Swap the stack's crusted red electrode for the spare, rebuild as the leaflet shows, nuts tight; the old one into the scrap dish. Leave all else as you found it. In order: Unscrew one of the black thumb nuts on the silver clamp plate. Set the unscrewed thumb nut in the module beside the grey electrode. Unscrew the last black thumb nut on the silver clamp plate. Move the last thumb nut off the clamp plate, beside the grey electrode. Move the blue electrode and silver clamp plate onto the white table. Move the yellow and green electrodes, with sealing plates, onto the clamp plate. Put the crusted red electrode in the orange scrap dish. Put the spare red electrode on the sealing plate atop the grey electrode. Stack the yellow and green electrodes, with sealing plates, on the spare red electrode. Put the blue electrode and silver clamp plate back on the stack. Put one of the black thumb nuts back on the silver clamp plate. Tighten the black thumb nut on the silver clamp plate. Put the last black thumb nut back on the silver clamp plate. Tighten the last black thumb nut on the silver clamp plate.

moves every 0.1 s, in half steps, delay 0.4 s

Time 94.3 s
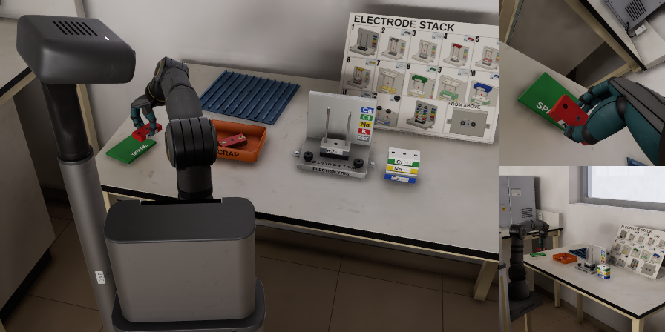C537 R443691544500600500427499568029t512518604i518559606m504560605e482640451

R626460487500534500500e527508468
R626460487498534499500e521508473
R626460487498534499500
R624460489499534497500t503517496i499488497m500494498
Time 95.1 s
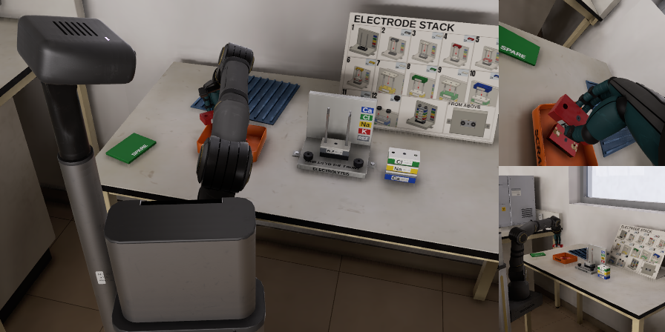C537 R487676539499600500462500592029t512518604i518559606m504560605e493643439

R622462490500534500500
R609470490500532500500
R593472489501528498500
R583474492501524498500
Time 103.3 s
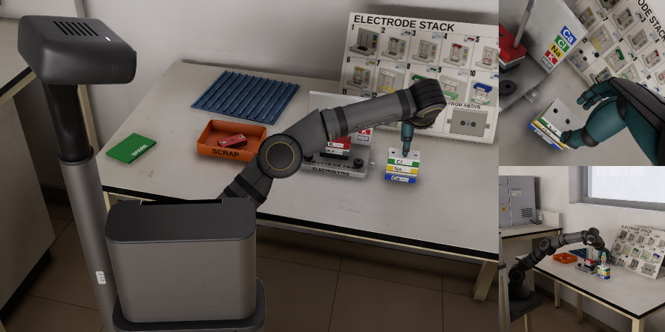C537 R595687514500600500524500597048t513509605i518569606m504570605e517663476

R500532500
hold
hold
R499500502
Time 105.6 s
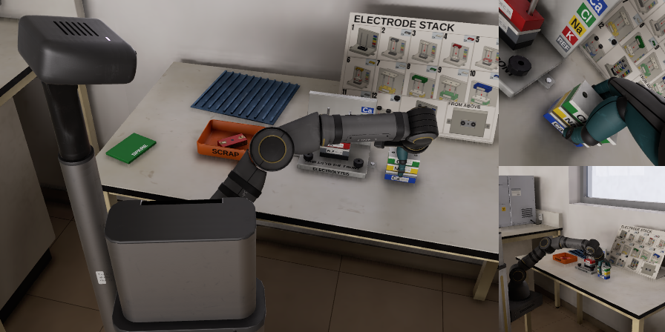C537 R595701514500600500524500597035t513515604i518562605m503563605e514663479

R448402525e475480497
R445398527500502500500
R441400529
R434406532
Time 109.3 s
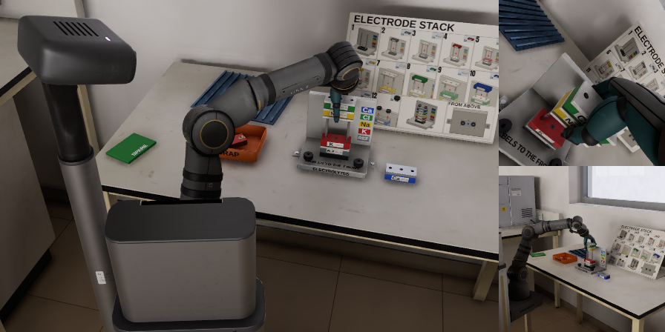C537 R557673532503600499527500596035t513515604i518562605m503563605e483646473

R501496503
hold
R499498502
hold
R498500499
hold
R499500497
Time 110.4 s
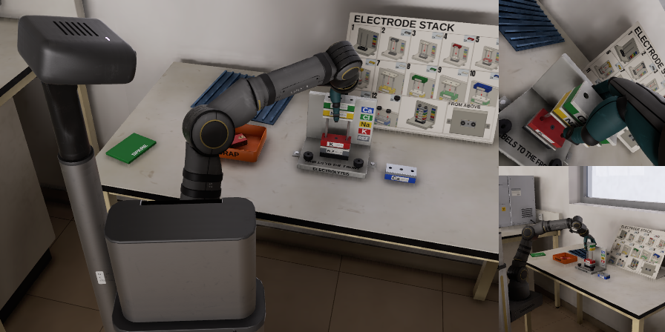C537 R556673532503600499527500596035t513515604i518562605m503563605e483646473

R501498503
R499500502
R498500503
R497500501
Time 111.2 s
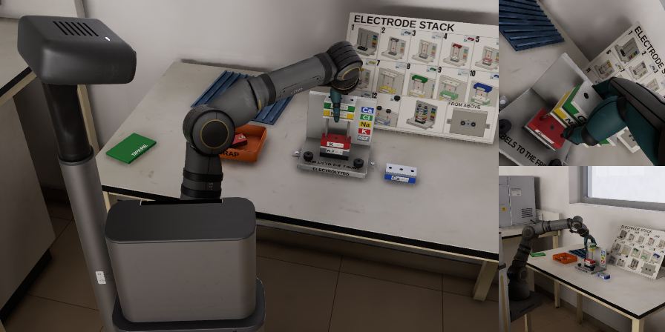C537 R557674532503600499527500596035t513515604i518562605m503563605e483646473

hold
R502500501
R502500501
R501500503
hold
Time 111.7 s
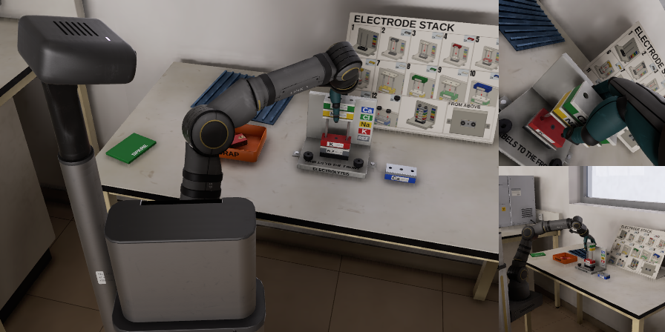C537 R557674532503600499527500596035t513515604i518562605m504563605e483646473

hold
R500500500
R500502500
R500504500
hold
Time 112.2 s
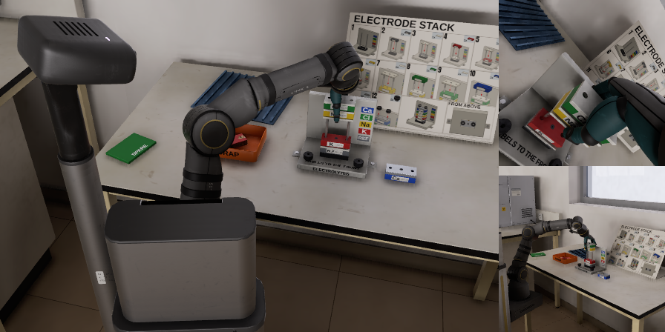C537 R557674532503600499527500596035t513515604i518562605m504563605e483646473

hold
hold
R499504502
R500508500
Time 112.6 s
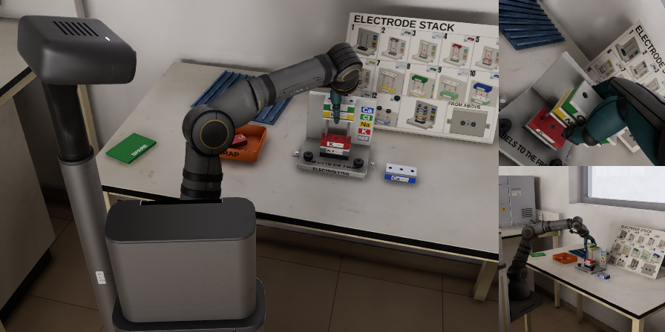C537 R557675532503600499527500596035t513515604i518562605m504563605e483646473

R500514500
R500514500
hold
hold
hold
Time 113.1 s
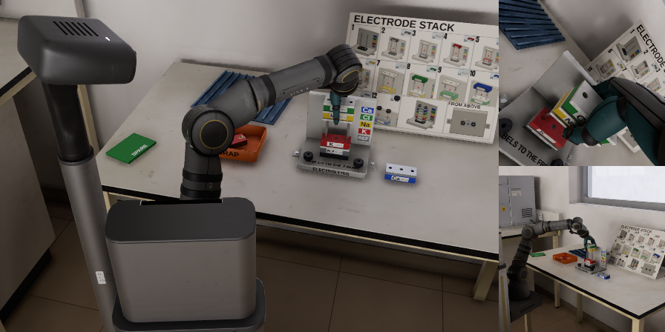C537 R557676532503600499527500596035t513515604i518562605m504563605e483646473

R500508500
R502516501
R502524501
R499524502
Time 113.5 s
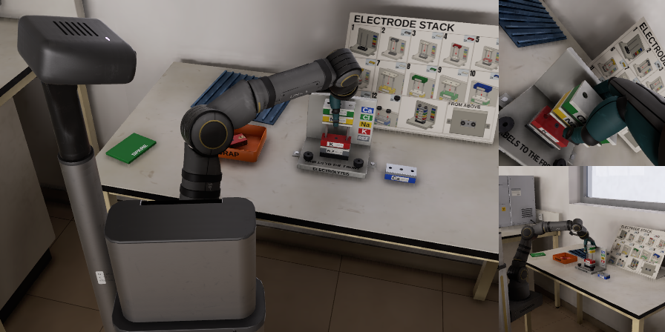C537 R557677532503600499527500596035t513515604i518562605m504563605e483646472

R499516502
hold
hold
hold
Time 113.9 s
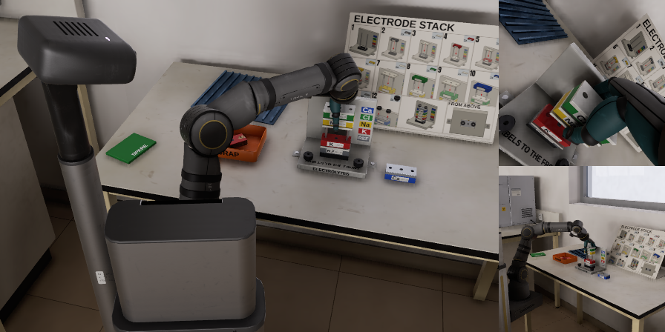C537 R557681532503600499527500596035t513515604i518562605m504563605e482646472

R500500500
R500504500
R500508500
R500510500
R500510500
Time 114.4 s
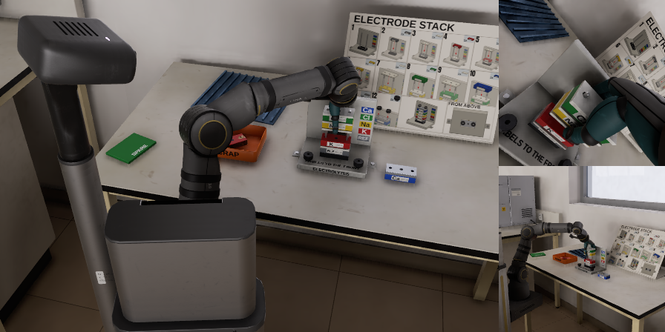C537 R557682532503600499527500596035t513515604i518562605m504563605e482646472

R500510500
R499512502
R499512502501500503500
R501512503
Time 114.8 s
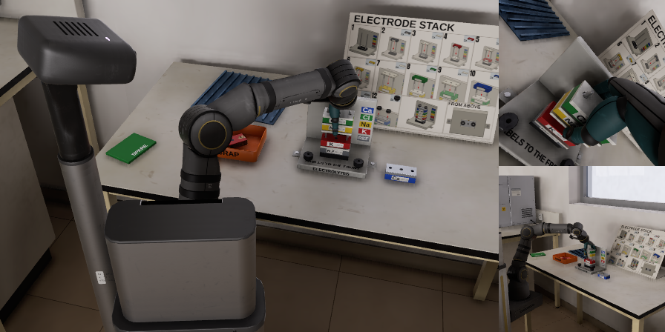C537 R557684532503600499527500596035t513515604i518562605m504563605e482645472

R502512501
R500512500
R500510500
R500510500
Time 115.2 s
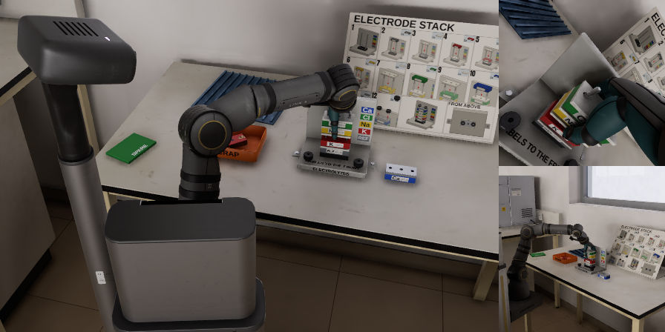C537 R557686532501600500527500596035t513515604i518562605m504563605e482645472

R500510500
R500512500t501513498i500492499m499495498
R500508500t500504500i500497500m500498500
Rt500499500i500501500m500501500
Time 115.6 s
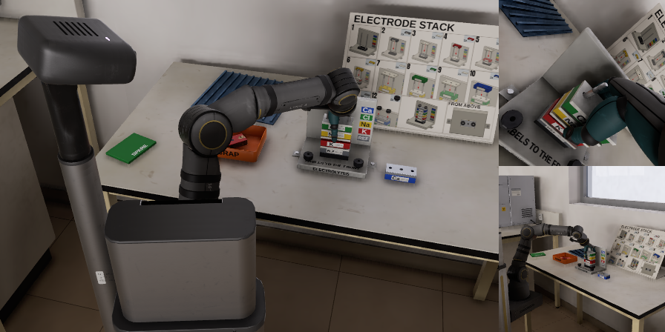C537 R557689532501600500527500596035t513515604i518562605m504563605e482645472

Rt500499500i500501500
Rt500498500i500502500m500502500
Rt500498500i500502500m500503500
Rt500495500i500506500m500505500
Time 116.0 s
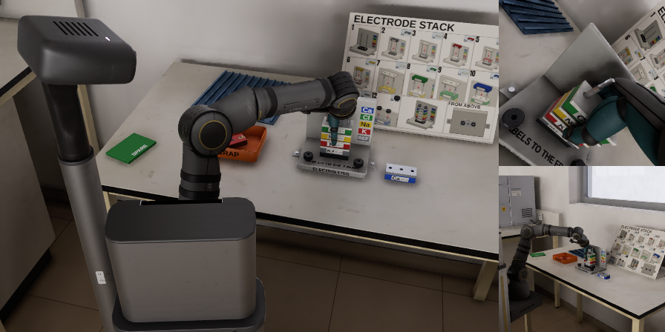C537 R557690532501600500527500596039t513513605i518564606m504564605e482645472

Rt500497500
hold
Ri500501500
hold
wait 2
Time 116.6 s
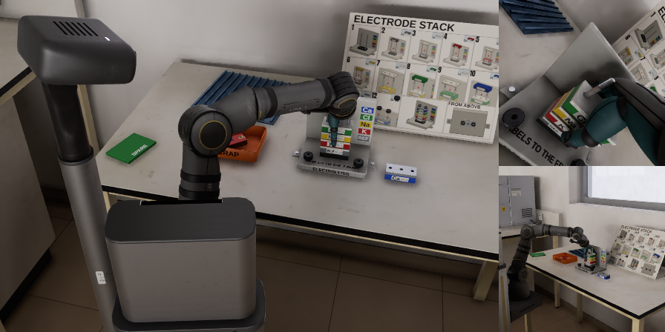C537 R557690532501600500527500596048t512509605i518570606m504569605e482645472

hold
R500478500e498502506
R500454500
R501428503
R501412503
R502404501
R504404498t500502500i500499500m500499500
R529420486t500505500i500497500
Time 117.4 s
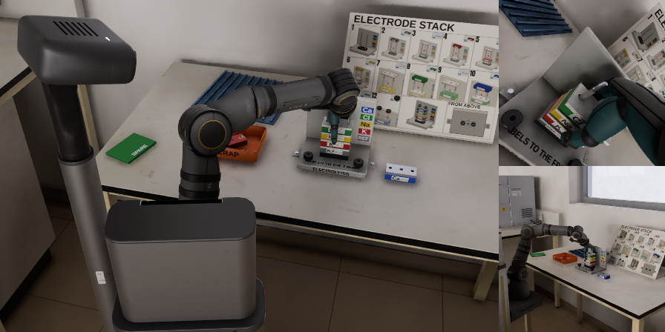C537 R557685532501600500527500596048t512509605i518569606m504569605e482646472

R558444472500498500500t500501500i500499500
R583488461
R593526457501498503500
R590558458
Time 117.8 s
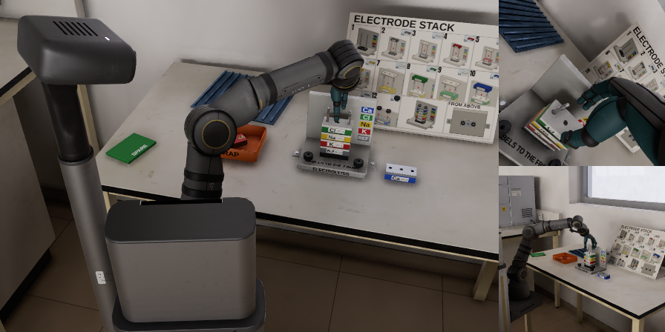C537 R557668532502600500527500596047t512510605i518569606m504569605e487647475

R583576461502498501500
R576586465e542528510
R573590465500498500500e544530511
R569588467e546534508
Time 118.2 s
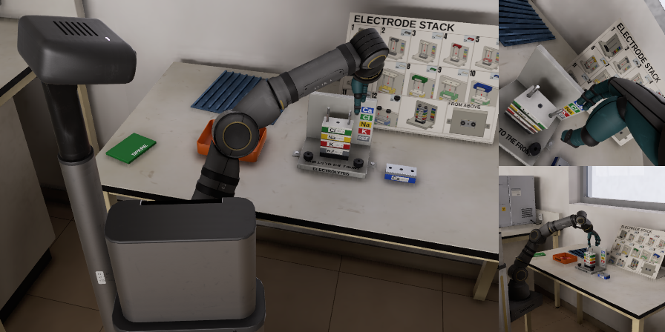C537 R571667525501600499526500597045t512511605i518568606m504568605e501653477

R565584470500498500500e547532503
R553568476
R540550481
R522528489
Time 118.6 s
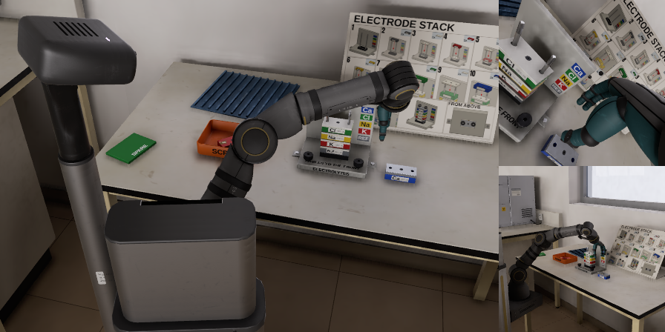C537 R585682519500600500525500597045t512510605i518568606m504568605e509658478

hold
hold
hold
R499514502500502500500
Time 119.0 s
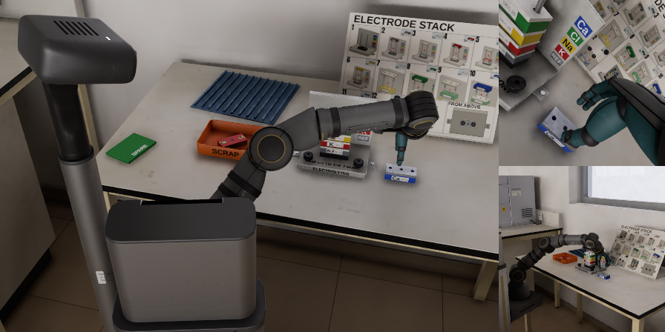C537 R594694514500600500524500597045t512510605i518568606m504568605e515662478

R499530502500504500500
R499542502
R500542500
R500536500
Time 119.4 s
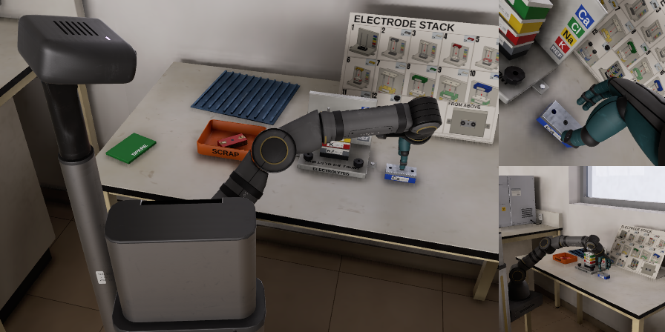C537 R595695514500600500524500597045t512510605i518568606m504568605e515662478

R499528502
R499516502
hold
hold
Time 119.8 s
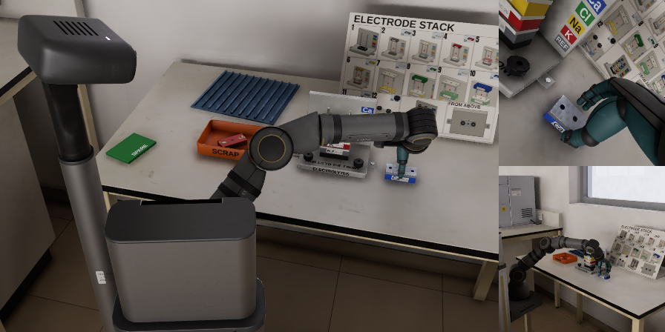C537 R595703514500600500526500597045t512510605i518568606m504568605e514662480

Rt500502500i500497500m500497500
R500500500t500505500i500495500m500495500
hold
Rt500505500i500494500m500495500
Rt500504500i500494500m500495500
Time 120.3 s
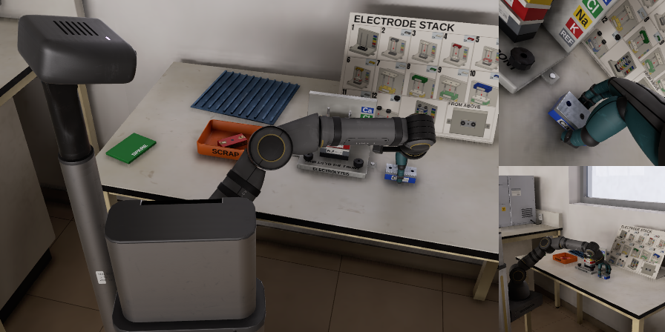C537 R595705514500600500526500597045t512511605i518568606m504568605e513662480

Rt500504500i500494500m500495500
Rt500501500i500499500m500495500
Rt500503500i500497500m499500500
Rt501509498i500493498m500499499
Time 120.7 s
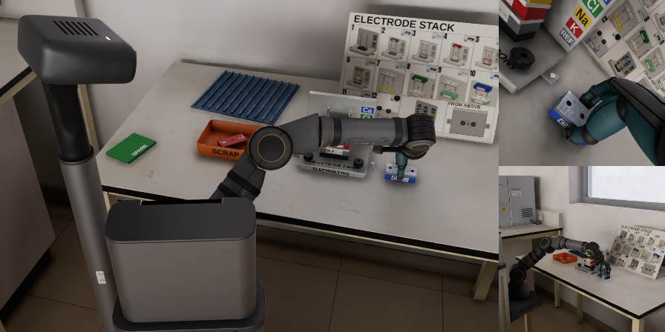C537 R595705514500600500526500597033t512516605i518561606m504562605e513662480

Rt501516496i500489497m500497498
Rt501518496i499489497m500495499
Ri499488497m500494499
Rt502517496
hold
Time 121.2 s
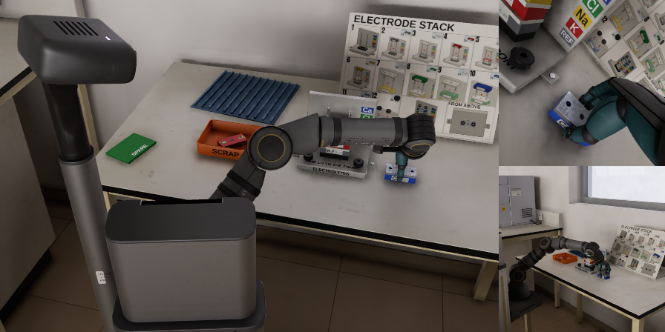C537 R595705514500600500526500597030t513517605i518559606m504560605e513662480

hold
R499480502
R495458504
R484434509
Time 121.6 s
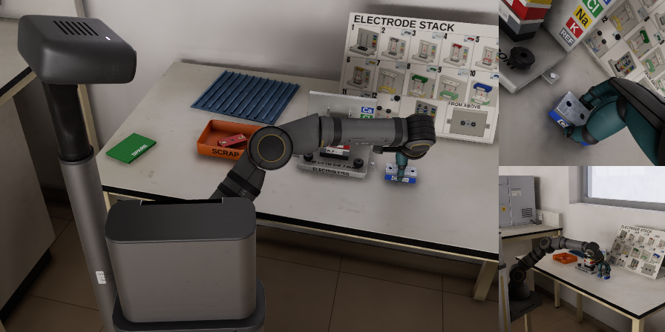C537 R595705514500600500526500597029t512517604i518559605m503559605e513662480

R474418513
R460402519
R454394521e480482494
R450390523
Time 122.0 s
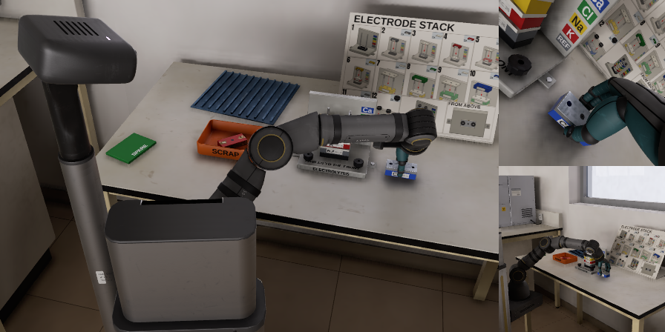C537 R594699514500600500526500597029t512517604i518559605m503559605e513661479

R446392526
R439400528
R428410533
R414432543
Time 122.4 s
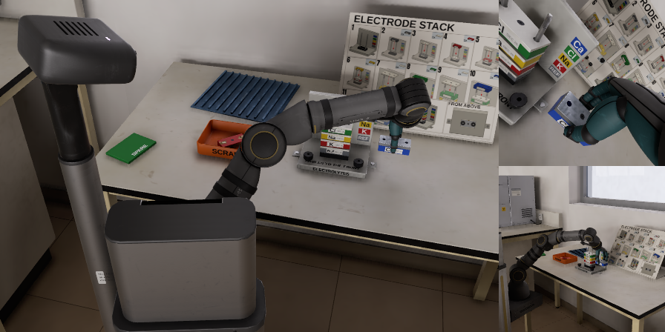C537 R586681518500600500526500597029t512517604i518559605m503559605e509658478

R405454546
R405480546
R414498540e416470495
R438516530
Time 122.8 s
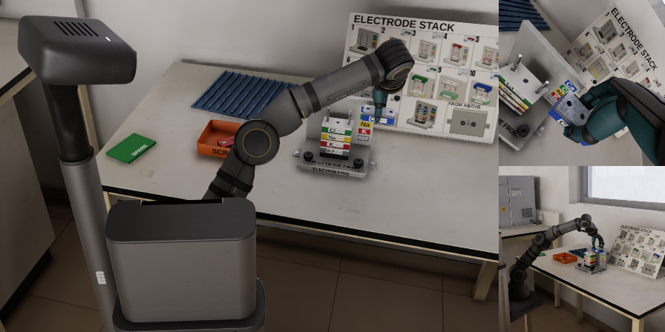C537 R574665524500600500526500597029t512517604i518559605m503559605e504654476

R463524518
R484522509
hold
hold
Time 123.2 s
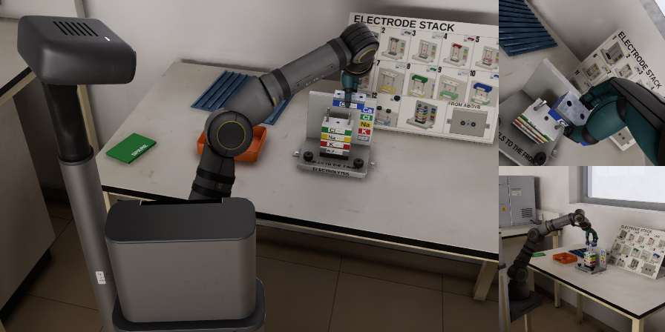C537 R559663531500600500526500597029t513517604i518559605m503559605e490648476

R500498500
hold
hold
hold
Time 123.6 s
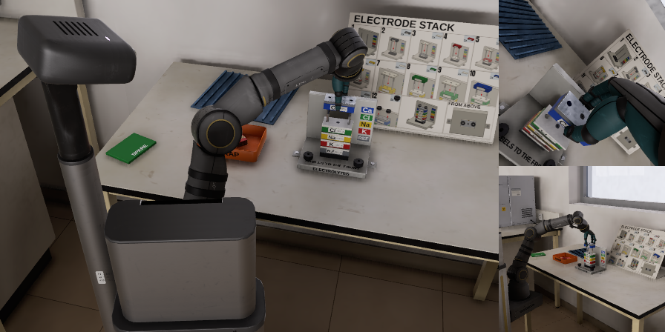C537 R557666532500600500526500597029t513517604i518559605m503559605e487647475

R500502500500502500500
R502506501
R502510501
R502512501
R499512502
R499512502
R499512502
R502514501
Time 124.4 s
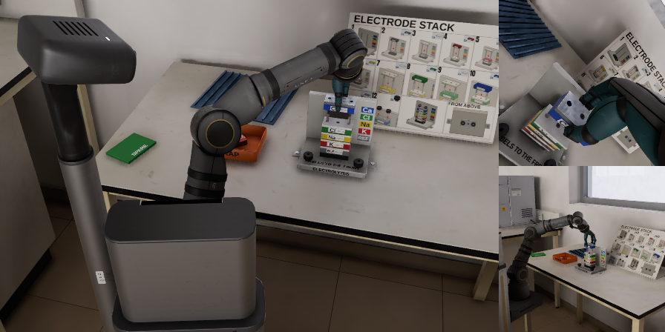C537 R557667532500600500527500596029t513517604i518559605m503559605e486647475

R500514500t500517496m500494498
R500514500
R500512500
R500512500
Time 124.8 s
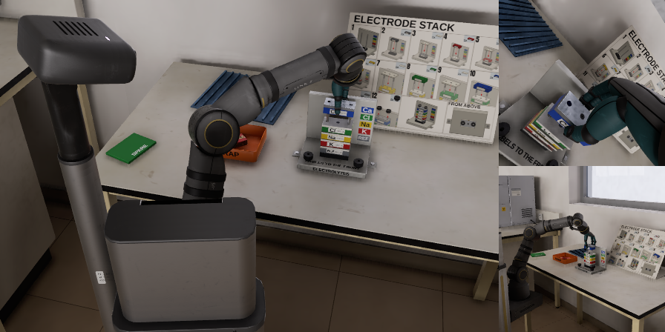C537 R557670532500600500527500596029t513517604i518559605m503559605e485647474

R499510502
R500496500
hold
R502492501
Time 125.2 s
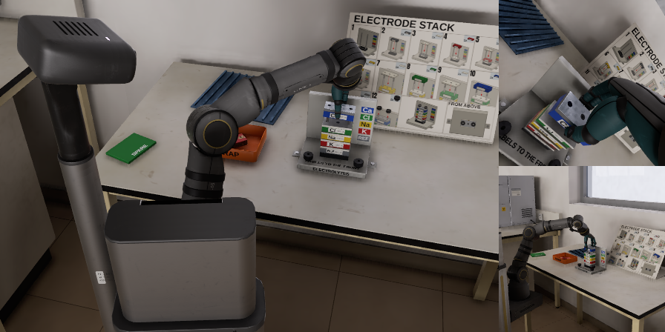C537 R557672532500600500527500596029t512517604i518558605m503559605e485646474

hold
hold
hold
hold
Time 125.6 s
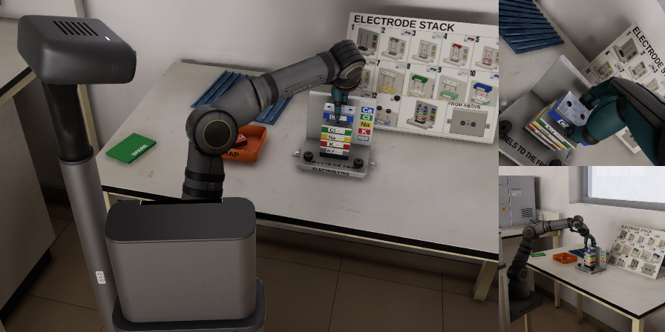C537 R557672532500600500527500596029t512517604i518559605m503559605e485646474

R500498500
R499496502
Rt502517496i500489497
hold
R499500502
hold
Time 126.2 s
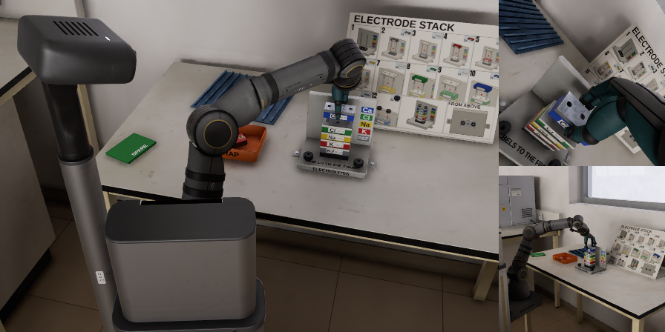C537 R557672532500600500527500596029t511517604i518558605m503559605e485647474

R498500499
hold
R501500498
hold
R503500499
hold
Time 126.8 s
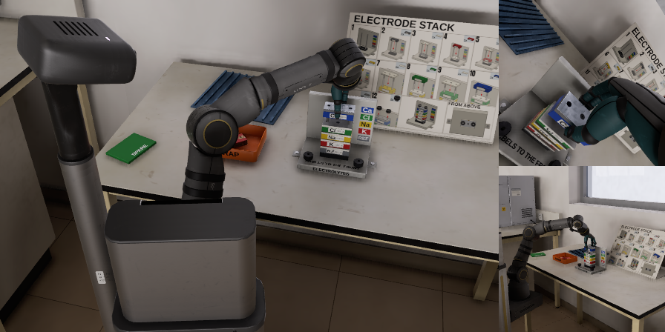C537 R557672532500600500527500596029t512517604i518558605m503559605e485646473

R502500501
R501500503
hold
R498498503
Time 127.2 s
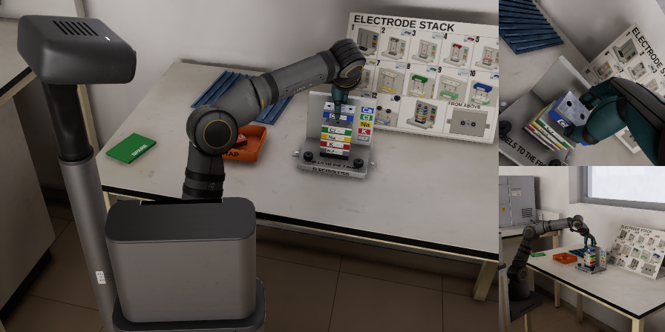C537 R557672532500600500527500596029t512517604i518558605m503559605e485646474

hold
R497500501
R498500499
R499500497
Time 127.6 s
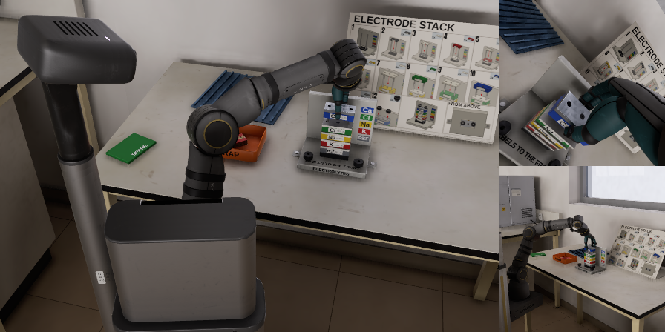C537 R557672532500600500527500596029t512517604i518558605m503559605e485647474

hold
R501500498
R503500499
hold
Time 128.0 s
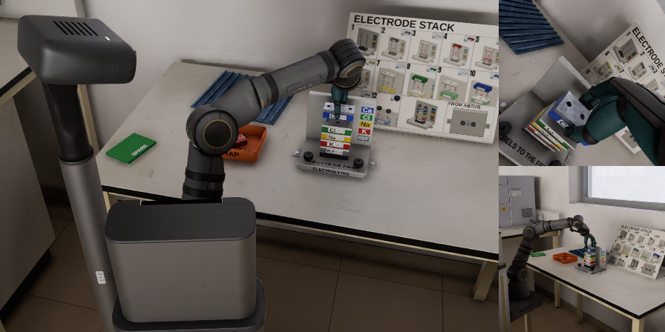C537 R557672532500600500527500596029t512517604i518558605m503559605e485646473

R502498501
R501498503
R501500503
R499502502
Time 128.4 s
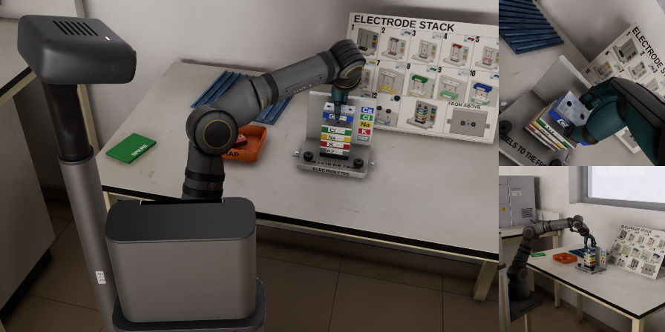C537 R557672532500600500527500596029t512517604i518559605m503559605e485646473

hold
R498504499
hold
hold
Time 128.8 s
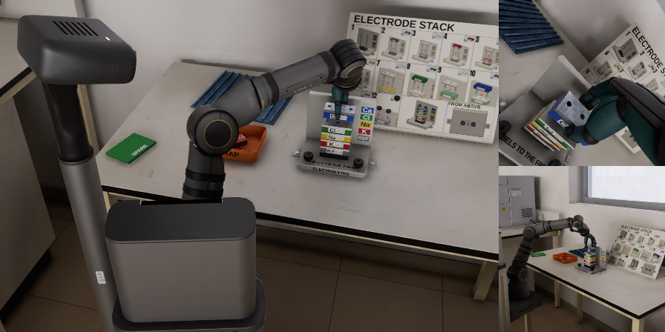C537 R557672532500600500527500596029t512517604i518558605m503559605e485647474

hold
R501500503
R501502503
hold
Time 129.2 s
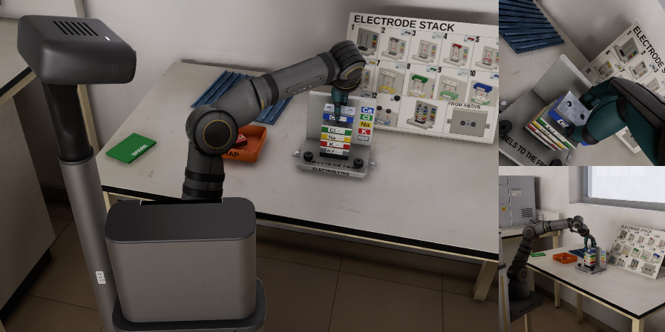C537 R557673532500600500527500596029t512517604i518559605m503559605e485646473

hold
hold
R500506500
R500514500
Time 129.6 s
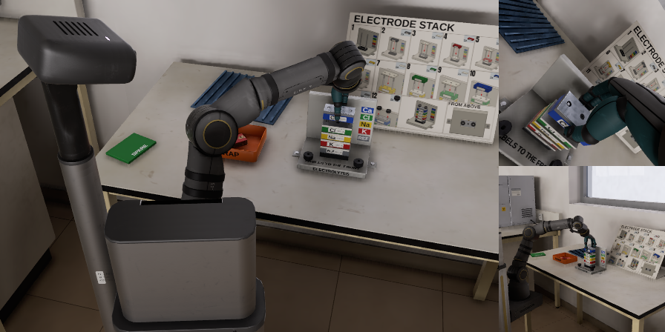C537 R557673532500600500527500596029t512517604i518558605m503559605e485646473

R500518500
R500516500t502513497i499492498m501495498
R500510500t501504499i500497499m500498499
Rt500499500i500501500m500501500
Rm500502500
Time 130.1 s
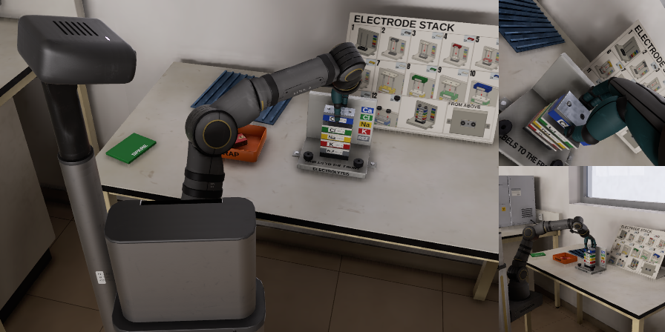C537 R557675532500600500527500596029t512517604i518558605m503559605e484646473

Rt500499500i500502500m500502500
Rt500498500i500502500m500503500
Rt500495500i500507500m500506500
Rt500494500i500507500m500507500
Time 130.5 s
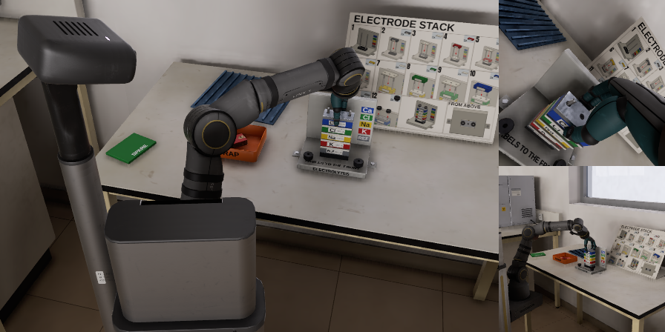C537 R557677532500600500527500596032t512515604i518560605m504561605e484646473

Rt500497500m500505500
hold
hold
hold
hold
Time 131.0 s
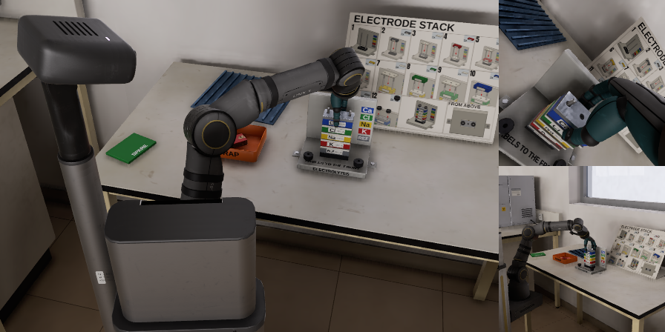C537 R557677532500600500527500596043t512511605i518566605m504567605e484646473

hold
R500476500
R497452501t500504500i500497500m500497500
R482430495t500505500i500498500m500499500
R461426490t501510499i500494500m500497500
R443450484t500502500i500499500m500499500
